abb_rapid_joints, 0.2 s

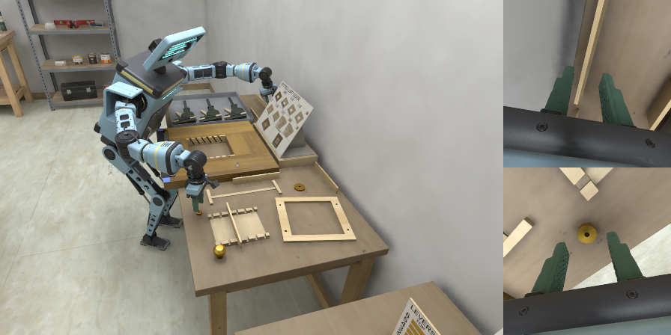R joints 108 62 -75 59 83 -91 -5, 554 -583 853, 0 1 -100, 1 -100 -1, 46. L joints 118 53 -84 61 78 -81 -52, 653 510 892, 22 12 -97, -84 -47 -25, 30. Torso joints 358. Base. Camera 977 -1548 1712, -18 82 -54, 97 23 4
T_ROB_R: MoveAbsJ [108.5,62.5,-74.7,59.2,83.5,-91.1,-4.8], vmax, fine, tool0;
T_ROB_R: g_MoveTo 45.6;
T_ROB_L: MoveAbsJ [118.1,52.8,-84.5,61.1,78.1,-80.6,-51.9], vmax, fine, tool0;
T_ROB_L: g_MoveTo 30.4;
Set_torso [358.1];
Set_base [0.0,0.0,0.0];

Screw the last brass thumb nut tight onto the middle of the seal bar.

T_ROB_R: MoveAbsJ [106.2,62.3,-74.6,58.9,83.5,-88.9,-5.1], vmax, fine, tool0;
T_ROB_L: MoveAbsJ [116.3,48.5,-84.4,57.6,77.2,-78.7,-50.9], vmax, fine, tool0;
Set_base [-0.1,0.0,0.0];
